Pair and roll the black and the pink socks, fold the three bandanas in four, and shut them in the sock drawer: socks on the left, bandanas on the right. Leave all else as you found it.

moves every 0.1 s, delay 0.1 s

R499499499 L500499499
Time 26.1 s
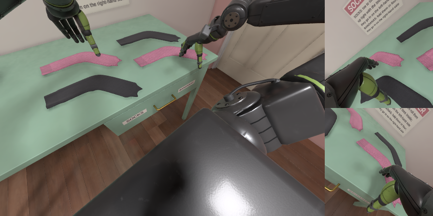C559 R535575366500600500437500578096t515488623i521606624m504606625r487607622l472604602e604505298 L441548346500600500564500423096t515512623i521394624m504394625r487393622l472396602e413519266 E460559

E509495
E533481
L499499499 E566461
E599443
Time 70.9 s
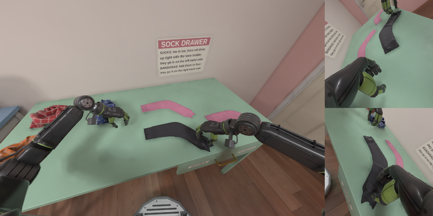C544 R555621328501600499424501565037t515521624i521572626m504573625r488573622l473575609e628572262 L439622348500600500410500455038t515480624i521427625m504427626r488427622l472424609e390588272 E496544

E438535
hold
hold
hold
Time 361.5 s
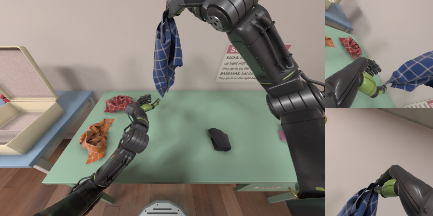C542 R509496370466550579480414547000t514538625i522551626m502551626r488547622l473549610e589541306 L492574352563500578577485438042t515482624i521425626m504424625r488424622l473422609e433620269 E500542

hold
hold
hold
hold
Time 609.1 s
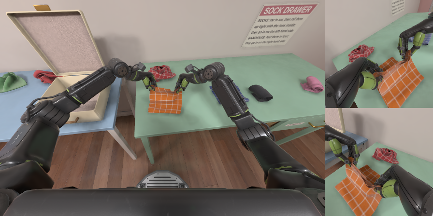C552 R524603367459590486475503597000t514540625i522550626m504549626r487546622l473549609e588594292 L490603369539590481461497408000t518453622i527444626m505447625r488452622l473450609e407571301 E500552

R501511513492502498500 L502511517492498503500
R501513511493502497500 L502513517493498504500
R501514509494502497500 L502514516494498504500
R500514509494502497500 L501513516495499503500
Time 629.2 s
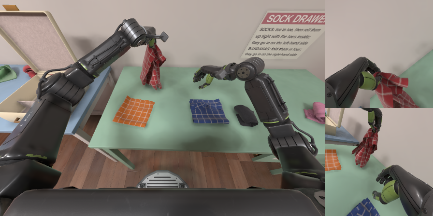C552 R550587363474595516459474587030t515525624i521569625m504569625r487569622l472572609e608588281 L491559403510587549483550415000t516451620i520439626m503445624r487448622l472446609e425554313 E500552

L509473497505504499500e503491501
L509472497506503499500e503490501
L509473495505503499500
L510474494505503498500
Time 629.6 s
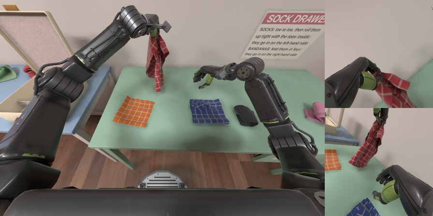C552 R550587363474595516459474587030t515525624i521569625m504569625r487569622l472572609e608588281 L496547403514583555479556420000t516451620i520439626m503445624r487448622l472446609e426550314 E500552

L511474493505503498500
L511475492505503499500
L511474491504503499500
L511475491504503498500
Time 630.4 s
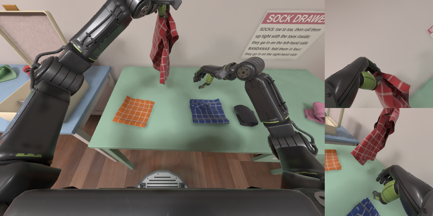C552 R550587363474595516459474587030t515525624i521569625m504569625r487569622l472572609e608588281 L507526397524574563475568431000t516451620i520439626m503445624r487448622l472446609e430543315 E500552

L509479483503503499500m501506497e500490499
L508483478503504499500e497493499
L504487475502503499500
L502491473501503500500
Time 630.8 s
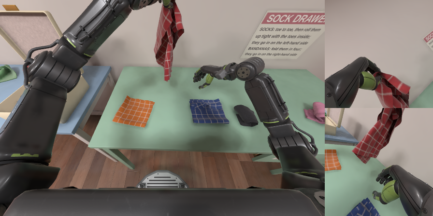C552 R550587363474595516459474587030t515525624i521569625m504569625r487569622l472572609e608588281 L511518389528570565472571435000t516451620i520439626m503445624r487448622l472446609e430539314 E500552

L501494472500503500500
L501495471500503500500
L501496471500503500500
L501496471499503500500
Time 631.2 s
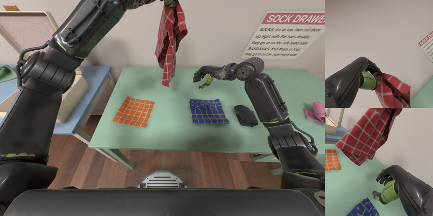C552 R550587363474595516459474587030t515525624i521569625m504569625r487569622l472572609e608588281 L512515377531570565470572437000t516451620i520439626m503445624r487448622l472446609e427539314 E500552

L501495471499504500500
L500495471500504500500e493494497
L500496471500503500500
L501496472500503500500
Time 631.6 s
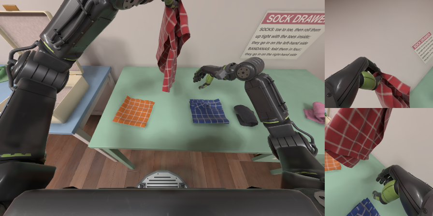C552 R550587363474595516459474587030t515525624i521569625m504569625r487569622l472572609e608588281 L513514365534570563467571438000t516451620i520439626m503445624r487448622l472446609e423538313 E500552

L501495478
L500497486500501500500
L500498493
hold
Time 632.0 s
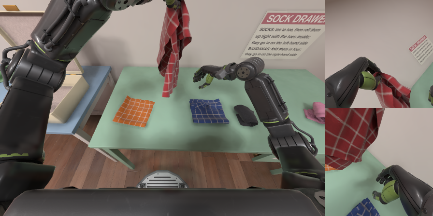C552 R550587363474595516459474587030t515525624i521569625m504569625r487569622l472572609e608588281 L514513357536570562465572439000t516451620i520439626m503445624r487448622l472446609e422537312 E500552

hold
hold
hold
hold
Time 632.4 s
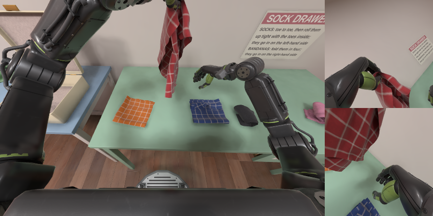C552 R550587363474595516459474587030t515525624i521569625m504569625r487569622l472572609e608588281 L514513357536570562465571439000t516451620i520439626m503445624r487448622l472446609e422537312 E500552

hold
hold
L498499498
hold
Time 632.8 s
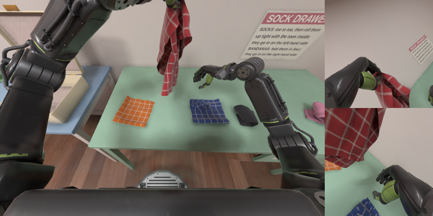C552 R550587363474595516459474587030t515525624i521569625m504569625r487569622l472572609e608588281 L514513357536570562465571439000t516451620i520439626m503445624r487448622l472446609e422537312 E500552

hold
L499499499
hold
hold
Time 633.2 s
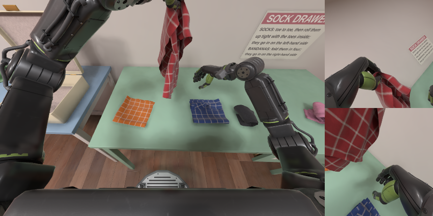C552 R550587363474595516459474587030t515525624i521569625m504569625r487569622l472572609e608588281 L514513357536570562465571439000t516451620i520439626m503445624r487448622l472446609e422537312 E500552

hold
hold
hold
hold
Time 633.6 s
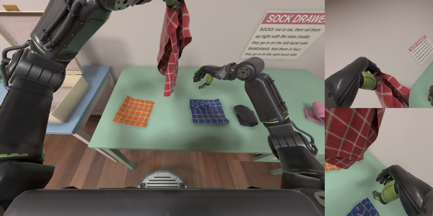C552 R550587363474595516459474587030t515525624i521569625m504569625r487569622l472572609e608588281 L514513357536570562465571439000t516451620i520439626m503445624r487448622l472446609e422537312 E500552

hold
hold
hold
hold
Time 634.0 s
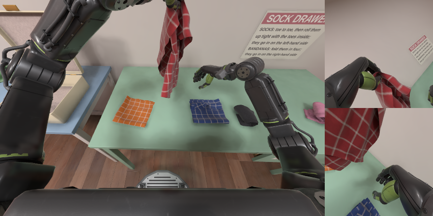C552 R550587363474595516459474587030t515525624i521569625m504569625r487569622l472572609e608588281 L514513357536570562465571439000t516451620i520439626m503445624r487448622l472446609e422537312 E500552

hold
hold
hold
hold
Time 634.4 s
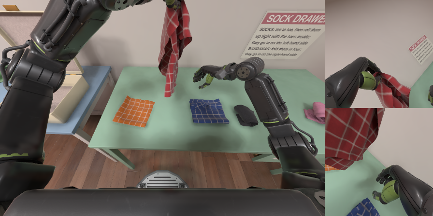C552 R550587363474595516459474587030t515525624i521569625m504569625r487569622l472572609e608588281 L514513357536570562465571439000t516451620i520439626m503445624r487448622l472446609e422537312 E500552

hold
hold
hold
hold
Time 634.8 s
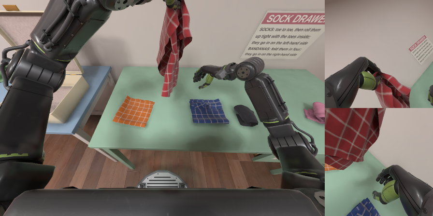C552 R550587363474595516459474587030t515525624i521569625m504569625r487569622l472572609e608588281 L514513357536570562465571439000t516451620i520439626m503445624r487448622l472446609e422537312 E500552

hold
hold
hold
hold
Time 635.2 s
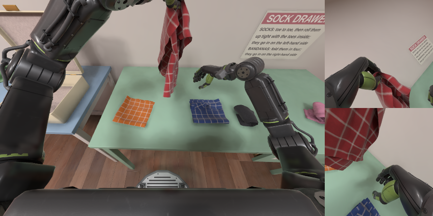C552 R550587363474595516459474587030t515525624i521569625m504569625r487569622l472572609e608588281 L514513357536570562465571439000t516451620i520439626m503445624r487448622l472446609e422537312 E500552

hold
hold
hold
hold
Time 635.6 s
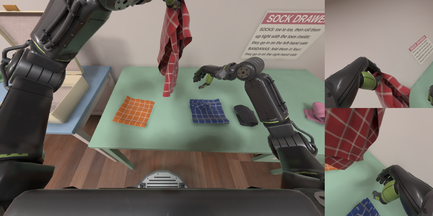C552 R550587363474595516459474587030t515525624i521569625m504569625r487569622l472572609e608588281 L514513357536570562465571439000t516451620i520439626m503445624r487448622l472446609e422537312 E500552

hold
hold
hold
hold
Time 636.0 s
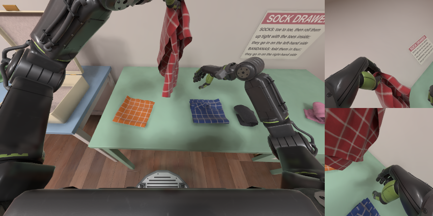C552 R550587363474595516459474587030t515525624i521569625m504569625r487569622l472572609e608588281 L514513357536570562465571439000t516451620i520439626m503445624r487448622l472446609e422537312 E500552

hold
hold
hold
hold
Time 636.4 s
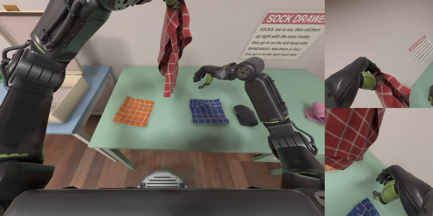C552 R550587363474595516459474587030t515525624i521569625m504569625r487569622l472572609e608588281 L514513357536570562465571439000t516451620i520439626m503445624r487448622l472446609e422537312 E500552

hold
hold
hold
hold
hold
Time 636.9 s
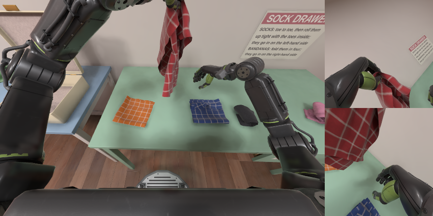C552 R550587363474595516459474587030t515525624i521569625m504569625r487569622l472572609e608588281 L514513357536570562465571439000t516451620i520439626m503445624r487448622l472446609e422537312 E500552

hold
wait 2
R500498498499500501500t500499500r500501500 L498499498500502500500
R500497497498500503500i500501500m500501500l500501500 L498499497500504500500
R501497496496500505500 L497498497500507500500
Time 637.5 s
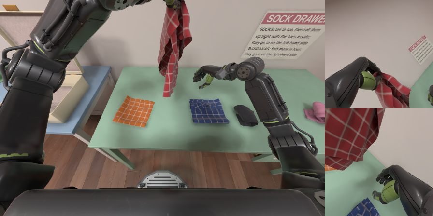C552 R550587363473595515459474588030t515525624i521569625m504569625r487570622l472572609e608588281 L514513357536570561464571440000t516451620i520439626m503445624r487448622l472446609e422537312 E500552

R502496495494500506500t500499500r500501500 L496498497500510500500
R502495495494500506500 L496499497500511500500
R502495495494500506500t500498500i500501500m500501500r500501500l500501500 L496499497500511500500
R502496494494500506500 L496498496500511500500
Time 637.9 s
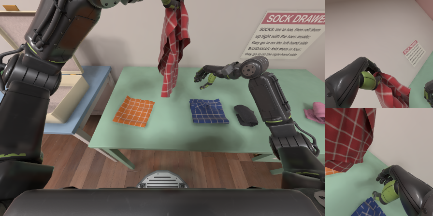C552 R550586361465593508461478589032t515524624i521570625m504570625r487571622l472573609e609587281 L513513356544570556457571445000t516451620i520439626m503445624r487448622l472446609e418540311 E500552

R502496494494500507500r500501500 L496498496500511500500
R502496495494500507500 L497499496500510500500
R502496495494500506500i500501500m500501500r500501500l500501500 L496499497500510500500
R502496494494500506500 L496499497500511500500
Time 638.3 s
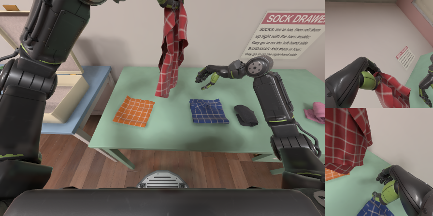C552 R551585359456590500463482591034t514522624i521571625m504571625r487572622l472574609e609587280 L512512355552571548448571452000t516451620i520439626m503445624r487448622l472446609e414542310 E500552

R502496494494500507500t501499500r500501500 L497499497500511500500
R502496495494500507500 L497499497500511500500
R502497495494499506500i500501500m500501500l500501500 L497499497500511500500
R502497495494499506500t500499500 L496498497500510499500
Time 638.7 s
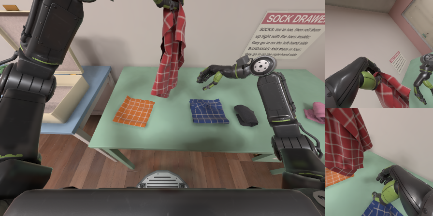C552 R552583357447584492465487593036t515522624i521572625m504572625r487573622l472574609e610588279 L512513354559571539441571461000t516451620i519439626m503445624r487448622l472446609e413544309 E500552

R502496494494500507500m500501500r500501500 L496498497500510500500
R502496494494500507500 L497499496500511500500
R502497494494500506500t500499500i500501500m500501500r500501500l500501500 L497499496500511500500
R502497495494500506500 L497499497500511500500
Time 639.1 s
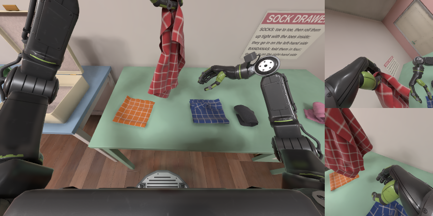C552 R553582354439577484465492593037t515521624i521573625m504573625r487574622l472575609e610588279 L511512352565571529436571471000t516451620i519439626m503445624r487448622l472446609e413547309 E500552

R502496495494500506500t500498500m500501500r500501500l500502500 L497499497500511500500
R501496494494500507500 L498499497499510500500
R501497494494500506500 L497499497499510500500
R501498495495500505500 L498499497500508500500
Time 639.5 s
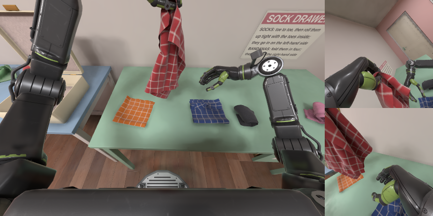C552 R554581352432570478466496594039t515520624i521574625m504574625r487574622l472577609e610589278 L510512351568571519432571481000t516451620i519439626m503445624r487448622l472446609e416549311 E500552

R501498497497500503500 L498499498500505500500
hold
hold
hold
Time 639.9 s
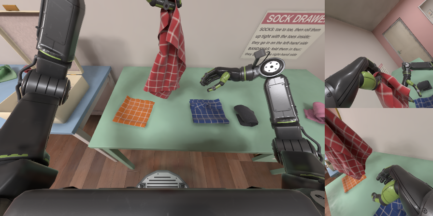C552 R554580351428564474466500594040t515519624i521574625m504574625r487575622l472577609e610589277 L510512350570571512430571487000t516451620i519439626m503445624r487448622l472446609e419549311 E500552

hold
hold
R498499499
L498500498
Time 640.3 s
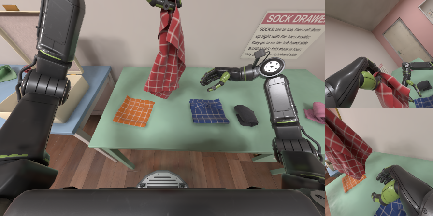C552 R554580351428564474466500594040t515519624i521574625m504574625r487575622l472577609e610589277 L510512350570571512430571487000t516451620i519439626m503445624r487448622l472446609e419549311 E500552

hold
L499499499
hold
hold
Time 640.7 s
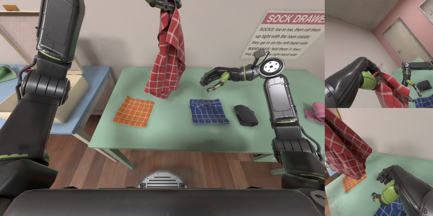C552 R554580351428564474466500594040t515519624i521574625m504574625r487575622l472577609e610589277 L510513350570571512430571487000t516451620i519439626m503445624r487448622l472446609e419550311 E500552

hold
hold
hold
hold
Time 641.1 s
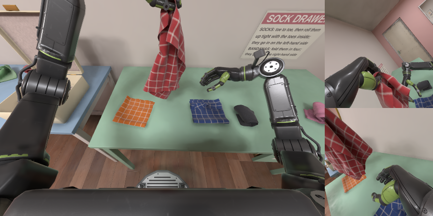C552 R554580351428564474466500594040t515519624i521574625m504574625r487575622l472577609e610589277 L510513350570571512430571487000t516451620i519439626m503445624r487448622l472446609e419550311 E500552

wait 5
R495498502500498500500
R489499506500497500500
R482500512500495500500
R477500516500493500500
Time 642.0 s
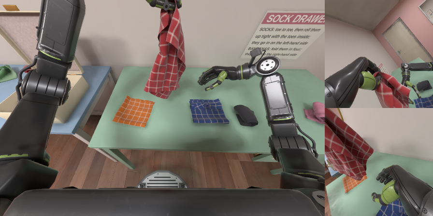C552 R551580353429564472463500593040t515519624i521574625m504574625r487575622l472577609e608589280 L510513350570571512430571487000t516451620i519439626m503445624r487448622l472446609e419550312 E500552

R475500517500492500500
R475500518501492500500
R474500517501492500500
R474499514501492500500t500501500r500499500l501499500
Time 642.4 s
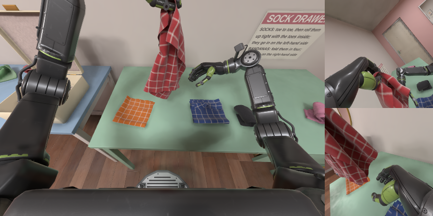C552 R541581361433564463452500588040t515519624i521574625m504574625r487575622l472577609e599587291 L510513350570571512430571487000t516451620i519439626m503445624r487448622l472446609e419550311 E500552

R473500504500491500500t500506500i500498500m501499500
R474500494500491500500t500500501i500501500m501500500
R481500490501493500500t500504500i500498500m500499500l500499500
R488499491501496500500t500498500i500500501
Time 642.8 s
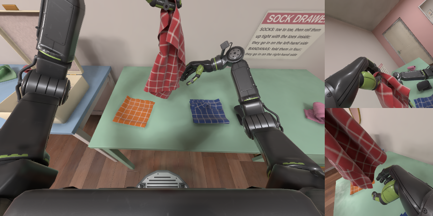C552 R531581362437564455441500581036t515522624i521573625m504574625r487574622l473576609e590584298 L510513350570571512430571487000t516451620i519439626m503445624r487448622l472446609e419550311 E500552

R494499494
hold
R500499499
Ri500500499
hold
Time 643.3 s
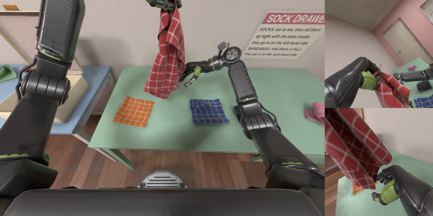C552 R528581360439564453439499579038t515520624i521573625m504573625r487574622l473576609e589585298 L510513350570571512430571487000t516451620i519439626m503445624r487448622l472446609e419550311 E500552

hold
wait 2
R501499499
hold
hold
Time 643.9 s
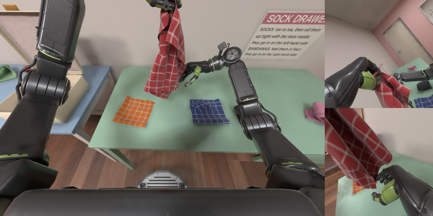C552 R528581360439564453439499579038t515520624i521573625m504573625r487574622l473576609e589585298 L510513350570571512430571487000t516451620i519439626m503445624r487448622l472446609e419550311 E500552

hold
R498499496t500503500r500499500l500499500
R496499493500499499500t500508499i500497500m500498500r500498500l500498500
R494499490t500503500i500499500m500499500
R493499488t501509498i500495499m500497499r500498500l500498500
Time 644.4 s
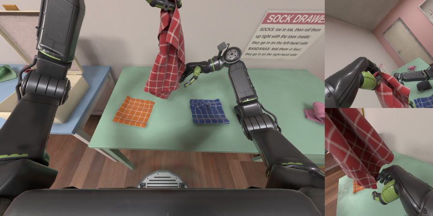C552 R527581359440564453438500578033t515525624i521572625m504572625r487573622l472575609e589585298 L510513350570571512430571487000t516451620i519439626m503445624r487448622l472446609e419550311 E500552

R492499487t500501500i500499500m500499500
R493498487t500506499i500497500m500498500r500498500l500498500
R494498489t500498501i500502501m500501501r500495500l500495500
R496499493t500504500i500498500m500499500
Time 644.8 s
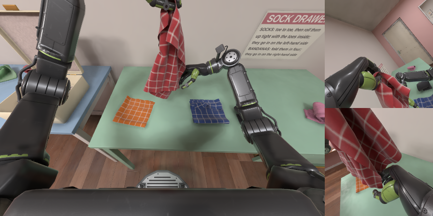C552 R524581353440565453438500578026t515529623i521569625m504570625r487570622l472573609e590588296 L510512350570571512430571487000t516451620i519439626m503445624r487448622l472446609e419550311 E500552

R498499496t500495501i500500501r500501500l500501500
R499499498r500503500l500503500
Ri500501500
hold
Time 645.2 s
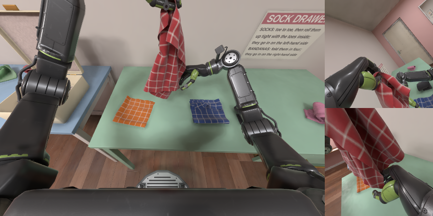C552 R524581352440564453438500578029t515526624i521569626m504570625r487570622l472572609e591589295 L510513350570571512430571487000t516451620i519439626m503445624r487448622l472446609e419550311 E500552

hold
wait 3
Ri500499500m500499500r500499500l500499500
R499499500t500506499i500498500r500496500l500496500
Rt500503500i500496500m500496500
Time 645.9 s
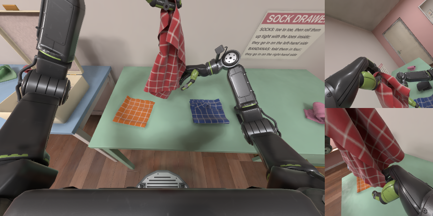C552 R524581352440564452438500578030t515525624i521569625m504569625r487570622l472572609e591589295 L510512350570571512430571487000t516451620i519439626m503445624r487448622l472446609e419550311 E500552

R499499501t500509498i500496499m500498499r500495500l500495500
R498499501t500502500i500496500m500496500
R498498501t500502500i500498500m500499500r500496500l500496500
R499498501t501510498i500494499m500497500
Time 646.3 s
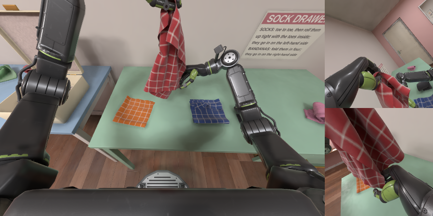C552 R523581353440564452438500578020t515531623i521565625m504566624r487565622l472567609e590588296 L510512350570571512430571487000t516451620i519439626m503445624r487448622l472446609e419550311 E500552

R499499501500501500500t500501501i500496500m500496500r500495500l500495500
R498499501t500501501r500496500
R498499501t499499502i500498501m500496501r500494500l500494500
R498499501t500502501i500497501m500496501
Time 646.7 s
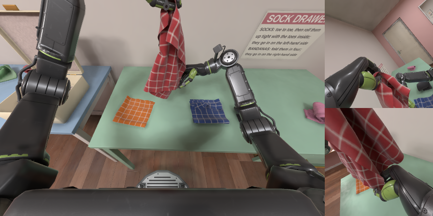C552 R522581354440564453439500579013t515533624i521561625m504562625r487560622l472561609e589588296 L510512350570571512430571487000t516451620i519439626m503445624r487448622l472446609e419550311 E500552

R498499501t500504500i500496500m500495500r500494500l501494500
Rt500506500i500494500m500494500r500494500l501494500
Rt500506500i500494500m500494500
R499499499t500505500i500494500m500495500r500494500l500494500
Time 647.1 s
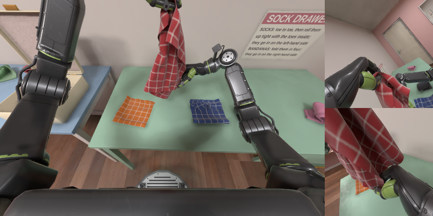C552 R522581355440564453439500579003t515538625i521556626m504556626r487553622l473554610e589588297 L510513350570571512430571487000t516451620i519439626m503445624r487448622l472446609e419550311 E500552

Rt500506500i500494499m500494500r500495500l500495500
Rt500507499i500493498m500494499
Rt500505499m500493499
Rt501518493i499489496m501494496
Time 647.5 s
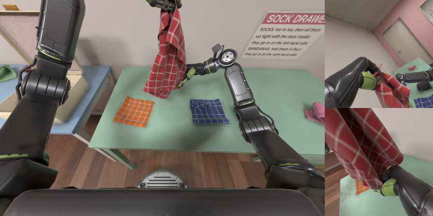C552 R522581355440564453439500579000t515539626i522553626m503552627r487547622l473549610e589588297 L510512350570571512430571487000t516451620i519439626m503445624r487448622l472446609e419550311 E500552

Rt503530486i498483493m501491494
Rt504539480i497478490m502489493
hold
Ri495480491
hold
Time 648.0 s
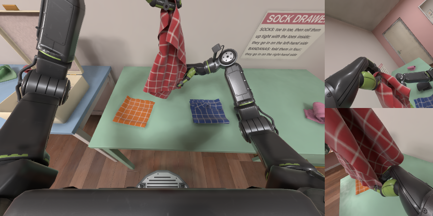C552 R522581355440564453439500579000t516541625i522551626m506553627r487547622l473549610e589588297 L510512350570571512430571487000t516451620i519439626m503445624r487448622l472446609e419550311 E500552

hold
hold
hold
hold
